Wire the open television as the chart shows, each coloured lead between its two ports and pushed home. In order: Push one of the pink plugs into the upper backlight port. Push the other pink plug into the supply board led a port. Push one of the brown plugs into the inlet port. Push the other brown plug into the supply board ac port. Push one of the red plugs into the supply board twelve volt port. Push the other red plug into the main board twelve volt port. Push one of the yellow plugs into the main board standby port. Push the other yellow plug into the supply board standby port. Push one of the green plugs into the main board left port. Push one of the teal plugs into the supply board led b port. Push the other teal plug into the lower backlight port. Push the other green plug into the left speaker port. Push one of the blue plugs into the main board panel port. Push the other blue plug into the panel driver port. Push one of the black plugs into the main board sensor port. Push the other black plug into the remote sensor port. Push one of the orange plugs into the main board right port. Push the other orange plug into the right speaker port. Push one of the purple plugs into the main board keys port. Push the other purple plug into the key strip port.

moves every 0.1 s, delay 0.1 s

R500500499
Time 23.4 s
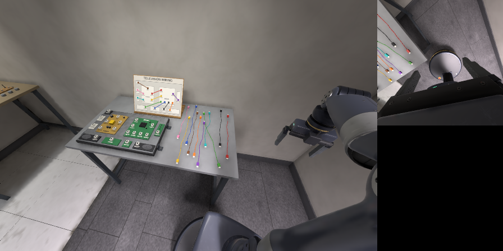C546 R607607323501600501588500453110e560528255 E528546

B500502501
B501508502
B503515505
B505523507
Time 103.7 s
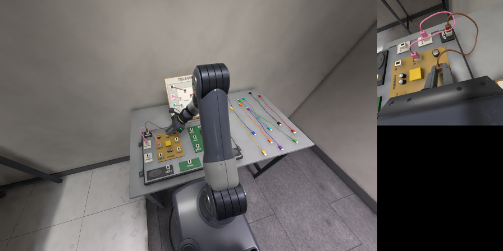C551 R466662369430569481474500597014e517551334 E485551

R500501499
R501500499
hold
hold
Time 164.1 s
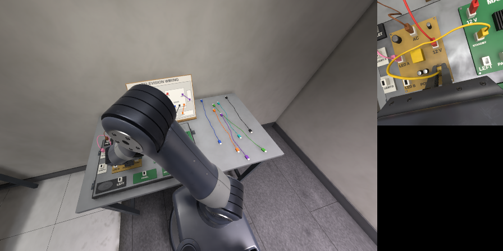C551 R427661327489591540597500525010e482540288 E485551

R502504501
hold
R502504501
R502508501
R501511501
R501512502
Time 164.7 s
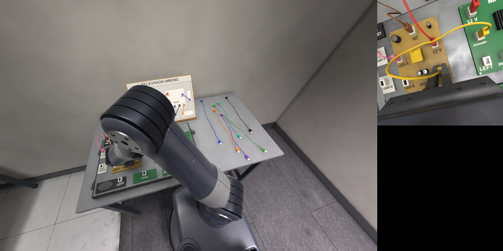C551 R427662327489591540597500525010e481541288 E485551

R501511502
hold
R501510502
R502505501
R502499500
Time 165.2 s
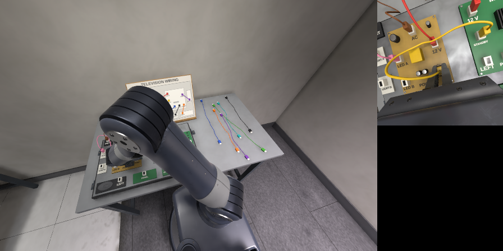C551 R427663327489591540597500525010e480541288 E485551

R502498500
hold
hold
R502498500500500500516
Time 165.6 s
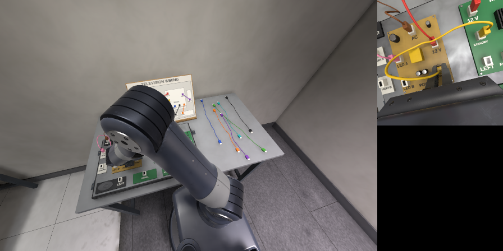C551 R427663327490591539597500525010e481541288 E485551

hold
hold
hold
hold
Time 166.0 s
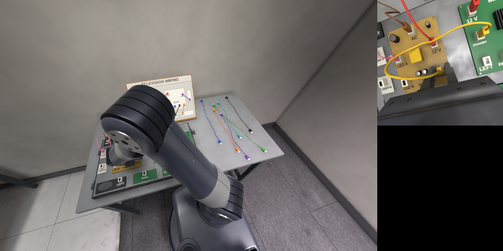C551 R428662327490591539597500525026e481541288 E485551

hold
R501493497
R502480493
R505465490496500499505
R508452489488500496500
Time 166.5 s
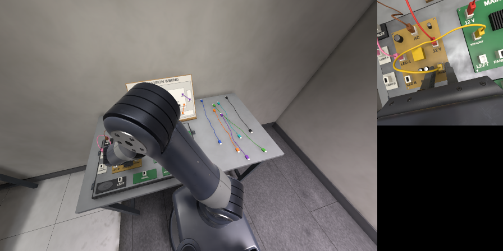C551 R428657325490592539597500525028e484539286 E485551

R513445491481500494500
R520444496477499494500
R532452502478498495500
R547469508484497496500
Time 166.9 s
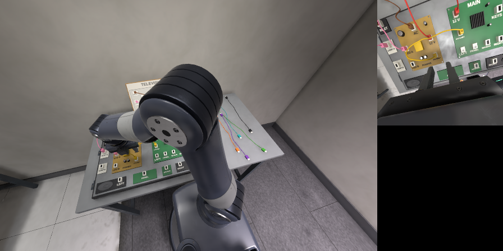C551 R435633322497599512596500526031e500531284 E485551

R558483511491497497500
R563492512496498499500
R563497512499498500500
R564500513500497499500
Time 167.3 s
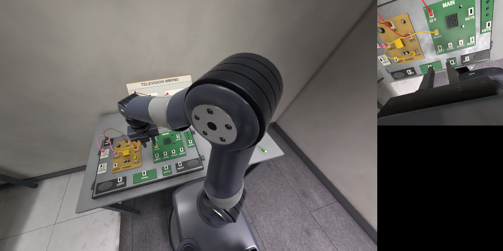C551 R460627327499600499595501530031e515526282 E485551

R564500513501497499500
R564500513501497499500
R564500513500497499500
R563501513500498499500
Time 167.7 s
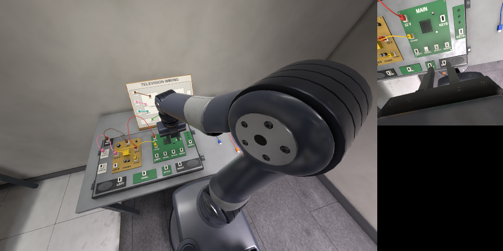C551 R487627332499600500594501535031e528524274 E485551

R564501513500498499500
R564500513501497499500
R564500513500497499500
R564500513498497498500
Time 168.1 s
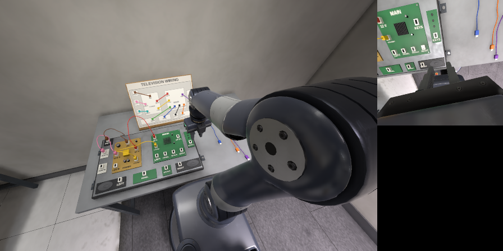C551 R514626338499600500592501539031e531524268 E485551

R564501513495497496500
R564501513491498494500
R565500513487498493500
R565500513484497492500
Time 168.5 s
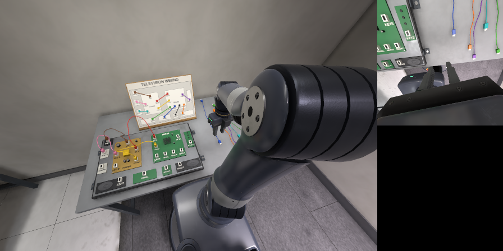C551 R542627343504599490591501542031e531524275 E485551

R566501513483497491500
R566501513484497490500
R566500513484497490500
R566501513484497490500
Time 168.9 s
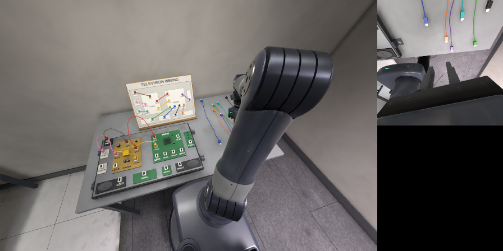C551 R569626348516593467589501546031e538528296 E485551

R565505513484497490500
R563511512484497490500
R557522510484497490500
R549535509485497490500
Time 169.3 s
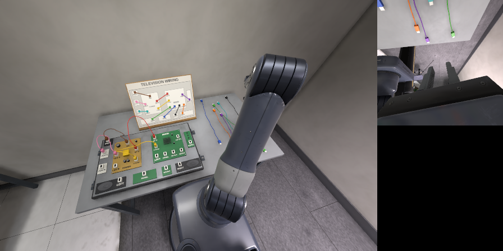C551 R597630354529579446587501549031e549539316 E485551

R537546507486497490500
R525554504487497490500
R517556501489498492500
R513552498494499495500
